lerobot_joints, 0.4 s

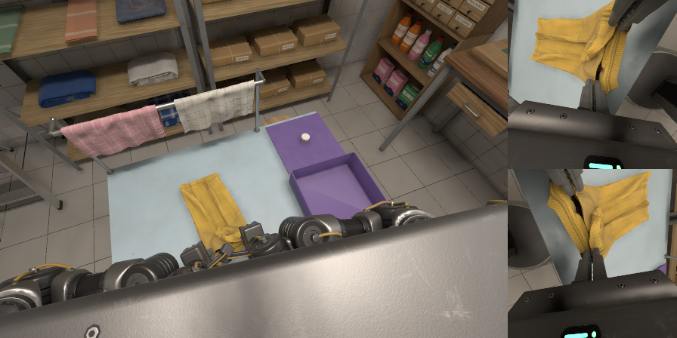R joints 20 21 -81 127 -29 -92 13, 271 -23 116, 43 22 -88, 88 12 46, 5. L joints 24 26 -91 132 -29 -101 45, 253 83 117, 47 -10 -88, -86 -29 -43, 3. Torso joints 929. Base. Head -12 60. Camera 115 -14 788, 49 -10 -87, -21 -98 0
{"right_j1.pos": 19.7, "right_j2.pos": 21.2, "right_j3.pos": -81.3, "right_j4.pos": 126.6, "right_j5.pos": -29.2, "right_j6.pos": -92.3, "right_j7.pos": 13.4, "right_grip.pos": 4, "left_j1.pos": 23.6, "left_j2.pos": 26.4, "left_j3.pos": -90.6, "left_j4.pos": 131.6, "left_j5.pos": -28.6, "left_j6.pos": -100.7, "left_j7.pos": 45.1, "left_grip.pos": 2, "t1.pos": 928.7, "forward.pos": 0.0, "left.pos": 0.0, "turn_left.pos": 0.0, "pan.pos": -12.0, "tilt.pos": 60.0}

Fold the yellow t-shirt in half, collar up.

{"right_j1.pos": 24.6, "right_j2.pos": 19.3, "right_j3.pos": -83.0, "right_j4.pos": 128.3, "right_j5.pos": -31.7, "right_j6.pos": -96.5, "right_j7.pos": 17.7, "right_grip.pos": 2, "left_j1.pos": 27.1, "left_j2.pos": 26.1, "left_j3.pos": -91.2, "left_j4.pos": 134.7, "left_j5.pos": -28.5, "left_j6.pos": -106.1, "left_j7.pos": 45.2, "left_grip.pos": 2, "t1.pos": 927.7, "forward.pos": 0.0, "left.pos": 0.0, "turn_left.pos": 0.0, "pan.pos": -12.1, "tilt.pos": 59.9}
